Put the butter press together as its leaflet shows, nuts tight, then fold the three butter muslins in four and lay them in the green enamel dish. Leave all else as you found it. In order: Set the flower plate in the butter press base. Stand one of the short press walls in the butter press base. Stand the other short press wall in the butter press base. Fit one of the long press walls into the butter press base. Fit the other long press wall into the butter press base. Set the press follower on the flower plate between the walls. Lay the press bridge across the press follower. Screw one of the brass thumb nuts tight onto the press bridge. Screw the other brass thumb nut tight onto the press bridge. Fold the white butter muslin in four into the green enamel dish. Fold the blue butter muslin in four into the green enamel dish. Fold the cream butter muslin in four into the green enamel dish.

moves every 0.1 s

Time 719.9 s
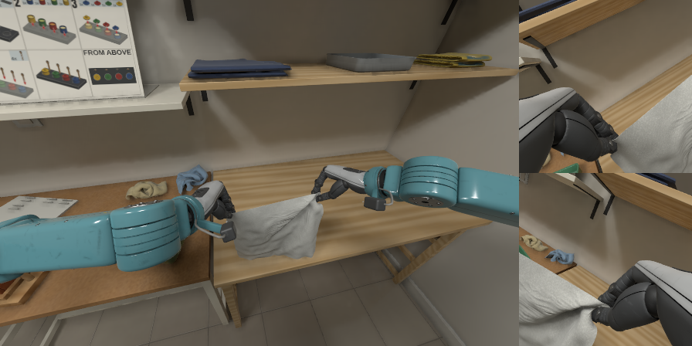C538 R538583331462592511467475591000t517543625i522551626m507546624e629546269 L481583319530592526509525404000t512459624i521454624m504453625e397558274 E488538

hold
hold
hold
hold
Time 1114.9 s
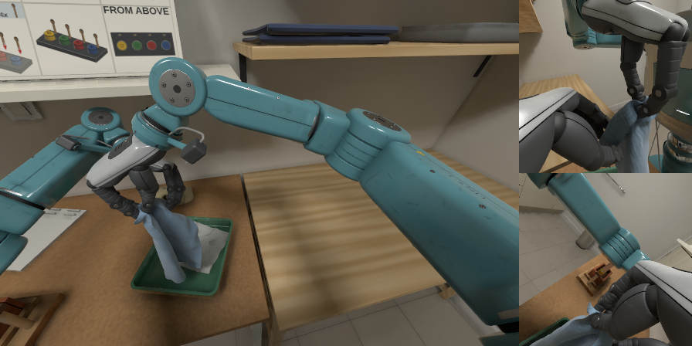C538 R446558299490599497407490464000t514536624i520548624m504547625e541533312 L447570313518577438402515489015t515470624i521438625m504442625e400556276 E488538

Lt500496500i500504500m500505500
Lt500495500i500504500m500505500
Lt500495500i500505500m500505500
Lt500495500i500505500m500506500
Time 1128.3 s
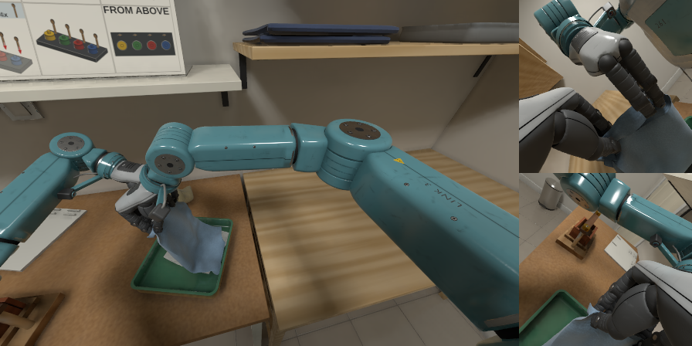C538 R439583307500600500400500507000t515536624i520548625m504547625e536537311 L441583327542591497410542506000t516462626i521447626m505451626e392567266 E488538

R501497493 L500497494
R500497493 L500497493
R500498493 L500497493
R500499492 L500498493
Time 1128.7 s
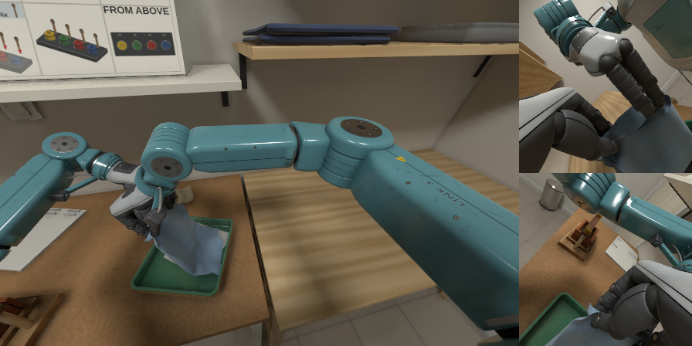C538 R440582304500600500400500507000t515536624i520548625m504547625e536536311 L441581324542591497409542506000t516462626i521447626m505451626e391567264 E488538

R500499492 L500499493
R500499492 L499499493e493498494
R500500492 L499499493
R500500492 L500499493
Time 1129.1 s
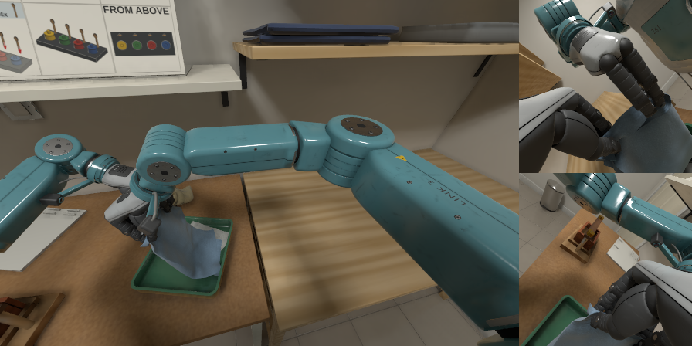C538 R440581301500600500400500507000t515536624i520548625m504547625e536535311 L441581320542591497409542506000t516462626i521447626m505451626e388567261 E488538

R500500493 L500499493
R499500492 L499499493
R499500492 L499500493
R499500492 L499500493
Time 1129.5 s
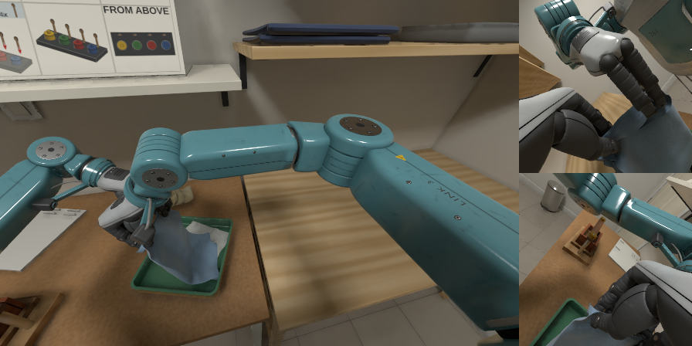C538 R439581297500600500400500507000t515536624i520548625m504547625e535535310 L441581317542591497409542506000t516462626i521447626m505451626e386568258 E488538

R500500493 L499500493
R500500494 L499499494
R500500494 L499500495
R499500495 L499500496
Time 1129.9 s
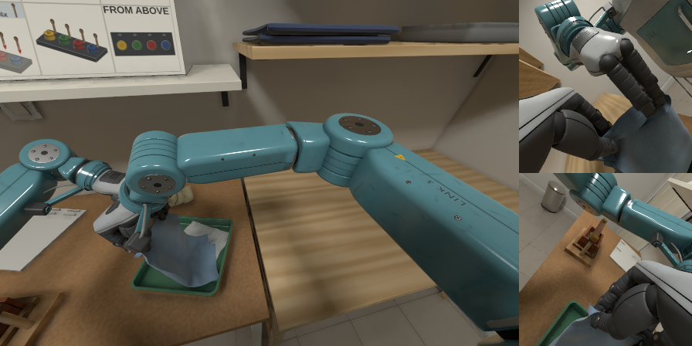C538 R439581295500600500400500506000t515536624i520548625m504547625e534534310 L440581315542591497409542506000t516462626i521447626m505451626e385568256 E488538

R499500497 L499500497
R500500498
hold
hold
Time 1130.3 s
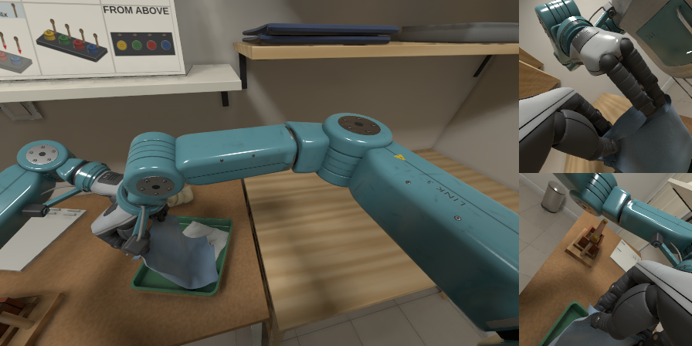C538 R439581294500600500400500507000t515536624i520548625m504547625e534534310 L440581314542591497410542506000t516462626i521447626m505451626e384569255 E488538

R500500500
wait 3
R501498500 L501497501
R502495501 L502494502500500498500
R504492502 L503492502500500497500
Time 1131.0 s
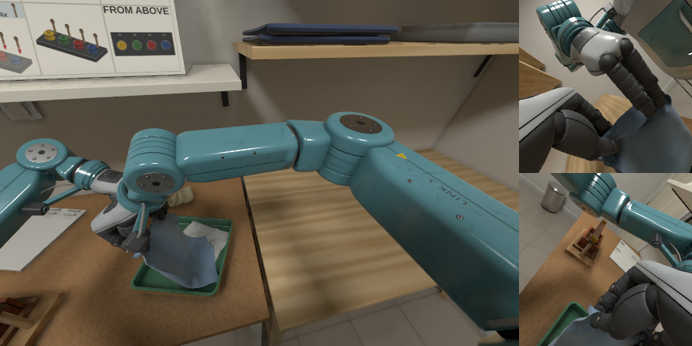C538 R440580295500600500400500506000t515536624i520548625m504547625e534534310 L441579315544590497410544506000t516462626i521447626m505451626e384568256 E488538

R505490503500500501500e506492501 L504491503500500496500
R505489503 L505489504500500496500
R506488503500500501500 L506488504500500495500
R508486504500500501500 L507486504500500494500
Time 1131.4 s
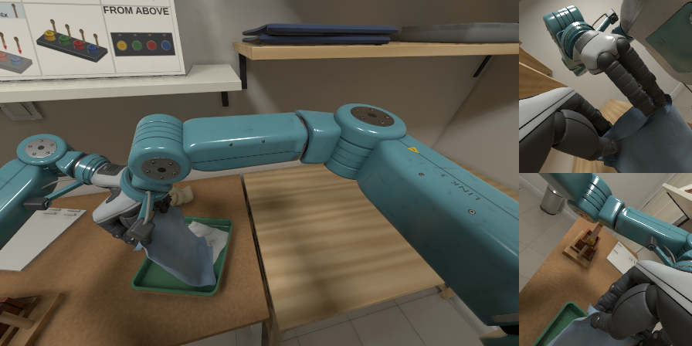C538 R442575296498600500400498506000t515536624i520548625m504547625e537531311 L443575316550587497413550506000t516462626i521447626m505451626e386568257 E488538

R510484505500500501500 L508485505500500493500
R513483505500500501500 L511484506499500494500
R515482506500499502500 L513483506499499494500
R517481507 L516481507500498495500
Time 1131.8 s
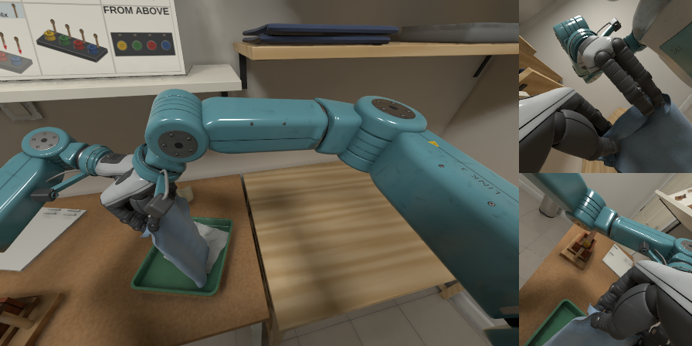C538 R448567299496600500400496505000t515536624i520548625m504547625e543529312 L449567318557582497418557505000t516462626i521447626m505451626e388568260 E488538

R520481507500498501500 L518481507500498496500
R523486507 L520485507500498496500
R524492507500498500500 L521491507500498497500
R525496506500498500500e526501502 L523496506500498499500
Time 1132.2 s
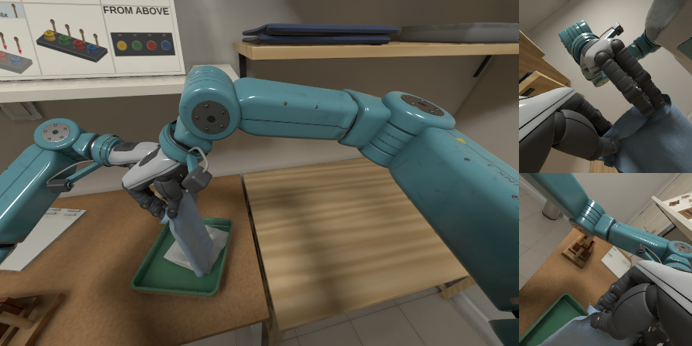C538 R457562302495600500400495502000t515536624i520548625m504547625e553528313 L457562321561579499421561502000t516462626i521447626m505451626e392568264 E488538

R526498505500498500500e526501501 L524499505500497500500
R527499505500498500500e526501500 L526499505
R528500505500497500500 L526500505500498500500e507499507
R529500505 L527499505500498500500
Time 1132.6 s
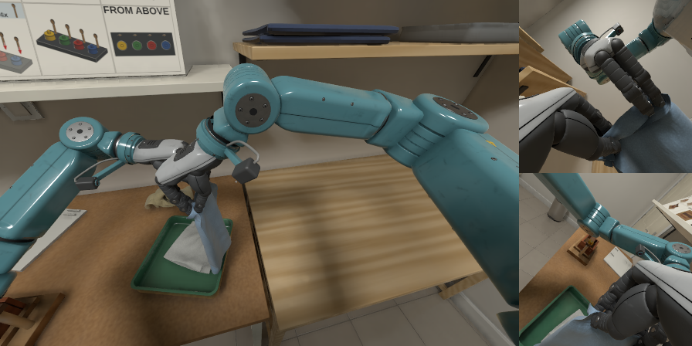C538 R469561304494600501400494499000t515536624i520548625m504547625e564528313 L469562324560580500420560500000t516462626i521447626m505451626e395568267 E488538

R530500505499498499500 L527499504500497501500
R530500505499498499500 L528499504500497501500
R530500505500498499500 L528500505
R530500505500498500500 L529500505500498500500
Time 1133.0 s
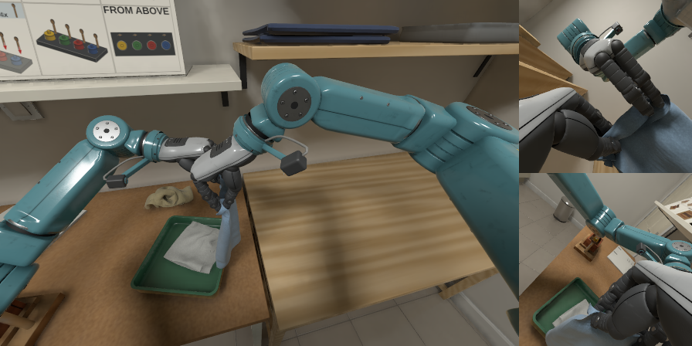C538 R482561306495600500400495496000t515536624i520548625m504547625e576531312 L481562326560580502420560497000t516462626i521447626m505451626e400568271 E488538

R530499504500497500500 L529500505500497500500
R530500504 L528499504500497501500
R530500505499498499500 L528500504500498501500
R530500505499498499500e526503489 L528500505501498500500e513495509
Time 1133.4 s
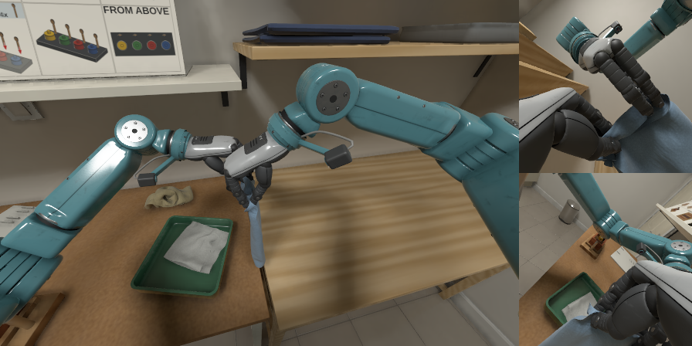C538 R495561308495600499400495492000t515536624i520548625m504547625e588534308 L493562328558581504419559494000t516462626i521447626m505451626e406567275 E488538

R529500504500498500500e525502488 L528500505501497500500
R529500504500498500500e525503487 L527499504500497501500
R529501505500498499500 L527500504
R529501505500498499500 L527500504500498501500
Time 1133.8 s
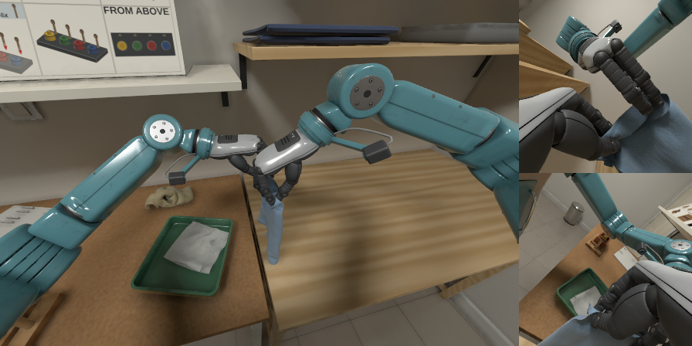C538 R507561310495600500401495489000t515536624i520548625m504547625e599536303 L505562330557582506419558491000t516462626i521447626m505451626e412565279 E488538

R529500504499497500500 L527500504500498501500
R529500504 L527500504500498502500
R529501504500498500500 L528500504500497502500
R529500504500498499500 L528500504
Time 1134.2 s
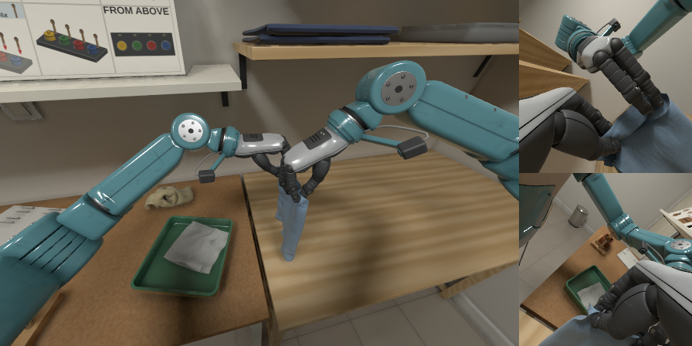C538 R520561312495600499401495486000t515536624i520548625m504547625e608538296 L517562331555583508418556488000t516462626i521447626m505451626e420563283 E488538

R529500504500498499500 L527500504500498501500
R529500504500498500500 L527500504500497501500
R529501505500498500500 L527500504500497501500
R529501505500498499500 L527500504500498501500e520489506
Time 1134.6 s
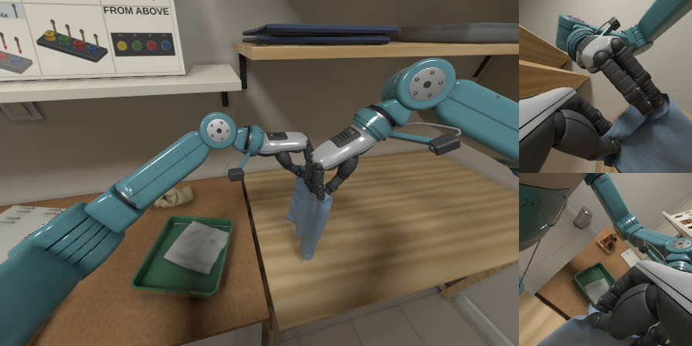C538 R532562314495600499402495483000t515536624i520548625m504547625e615540290 L528562333553584510417554486000t516462626i521447626m505451626e429560286 E488538

R528500505500498499500 L527500504500498501500e519485506
R529501505500498500500 L527501505500498502500e519482506
R529501505 L528501505e521482505
R528501505500499500500 L528501505500499501500e522484503
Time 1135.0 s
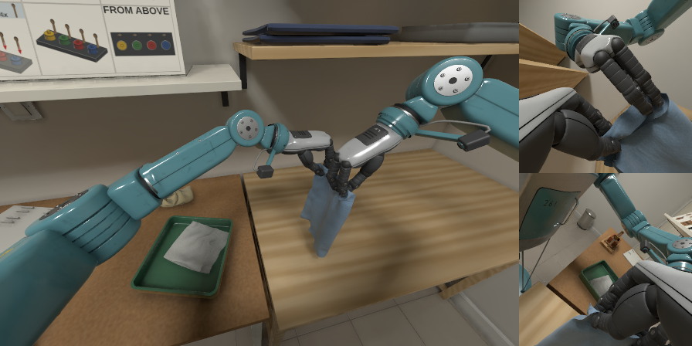C538 R544562316495600499402495480000t515536624i520548625m504547625e620540283 L540562335551585510416552484000t516462626i521447626m505451626e438553288 E488538

R527501506500499499500 L526501505500498501500e523484502
R526501505 L524501505e523485501
R524501505500499500500 L523501505500499501500e523486500
R522502504 L521501504e522487499
